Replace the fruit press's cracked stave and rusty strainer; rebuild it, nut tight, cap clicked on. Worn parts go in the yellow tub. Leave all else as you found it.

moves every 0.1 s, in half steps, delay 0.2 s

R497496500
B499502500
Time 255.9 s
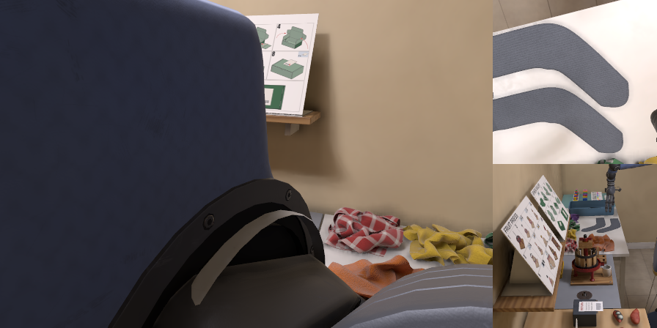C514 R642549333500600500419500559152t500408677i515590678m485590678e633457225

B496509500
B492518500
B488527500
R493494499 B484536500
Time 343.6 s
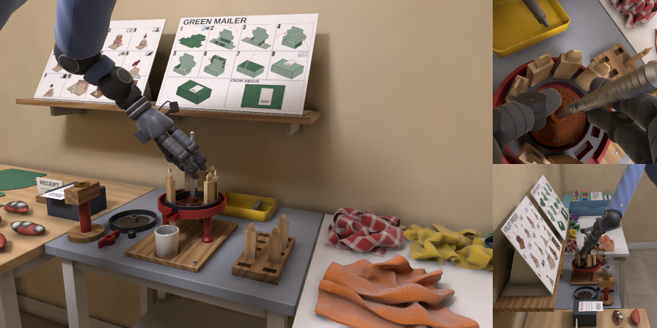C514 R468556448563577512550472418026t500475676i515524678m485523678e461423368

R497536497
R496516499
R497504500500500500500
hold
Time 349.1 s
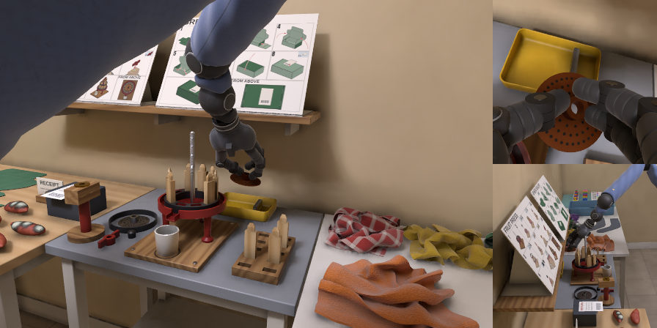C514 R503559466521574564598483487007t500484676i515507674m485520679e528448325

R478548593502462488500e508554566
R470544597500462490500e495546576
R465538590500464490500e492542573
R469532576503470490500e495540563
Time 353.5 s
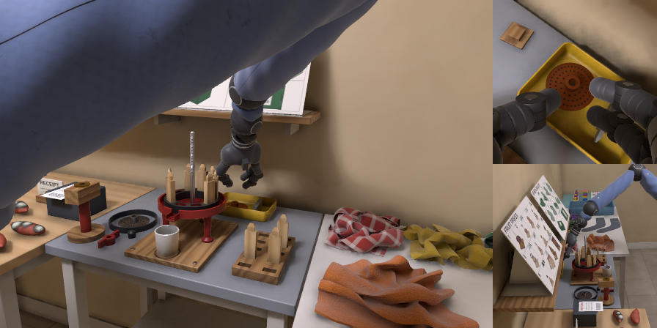C514 R493569482492580560597491524026t500475676i515523678m485523678e529456337

R381500493472494493500e413454584
R381504493478490492500e418464578
R384506487485486493500
R386508481492482494500
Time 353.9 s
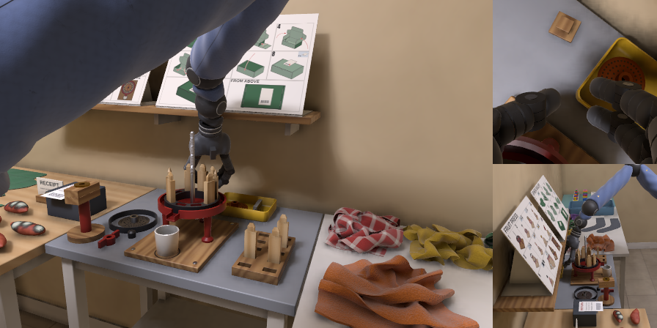C514 R470569480495590543596492527026t500475676i515523678m485523678e511445352

R399508472505478494500
R411510463517472496500
R425510456524472496500
R430512456527472499500e529514480
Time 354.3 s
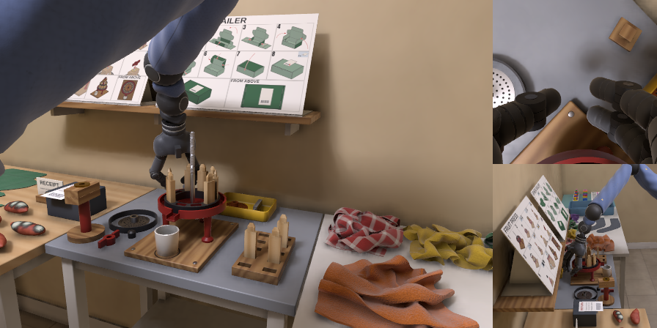C514 R448571475494591541591487540026t500475676i515523678m485523678e505442356

R424514461526474500500e525518489
R416518467523478501500e519524505
R427518476520482501500e514528514
R447518485517486501500
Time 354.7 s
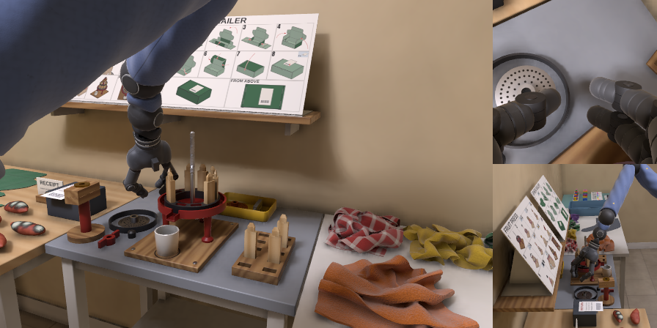C514 R433574466486582555581478554026t500475676i515523678m485523678e508444355

R475526492510492500500
R491532498
R496522499
hold
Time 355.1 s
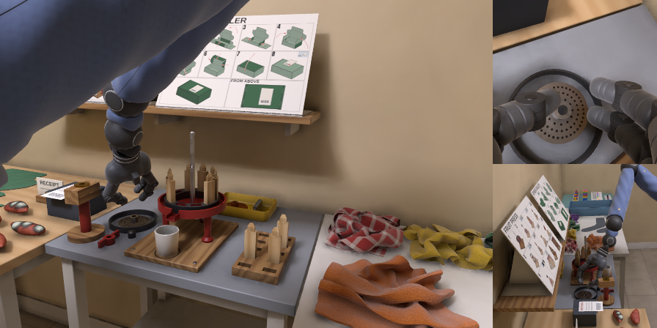C514 R424579464482577562577472558026t500475676i515523678m485523678e510449359

R498496499501500498500
hold
hold
R496516505
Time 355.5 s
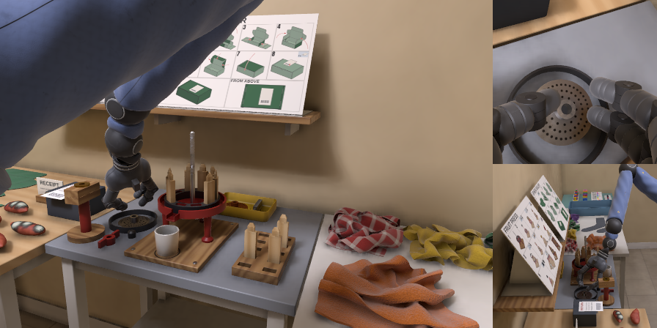C514 R424581464482576562577471558026t500475676i515523678m485523678e510450359

R496532507
R495538506e505530522
R496530502e504524517
R497516497e505516509
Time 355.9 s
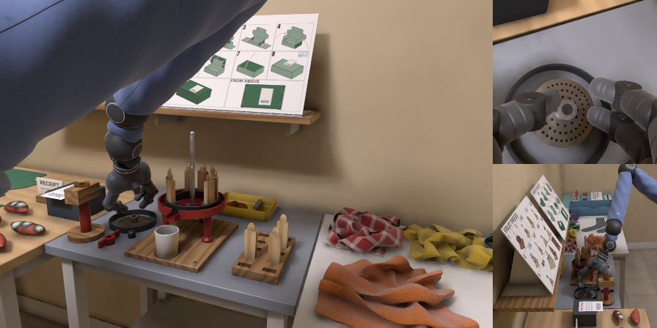C514 R423586465482577562577472558026t500475676i515523678m485523678e511454363

Re506510502
R498500499
hold
hold
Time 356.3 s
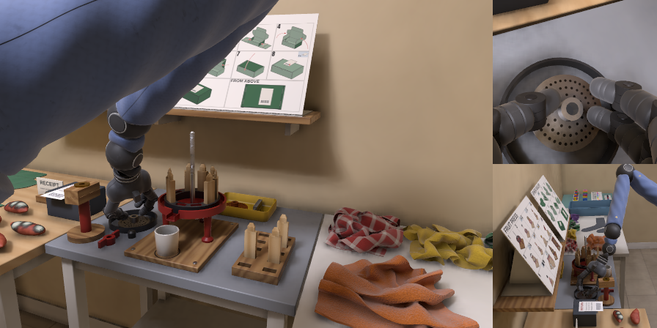C514 R423589465482576562577471558026t500475676i515523678m485523678e511455364

hold
R497500500
R497506500
R497510500
R498510499
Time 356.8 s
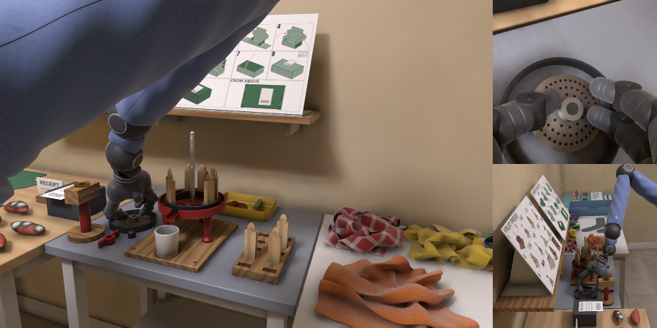C514 R423590465482576562577472558026t500475676i515523678m485523678e511456364

R498498499
Rt500499501
hold
hold
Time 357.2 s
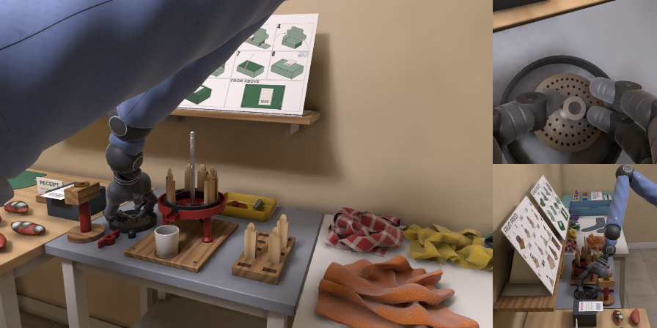C514 R423590465482576562577472558026t500476676i515523678m485523678e511457364

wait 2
R499504502t500503500i500497500m500497500
R499508502t500505500i500495500m500495500
Ri500495500
R500506500t500504501i500495500m500499500
Rt500503499i500497499m500496499
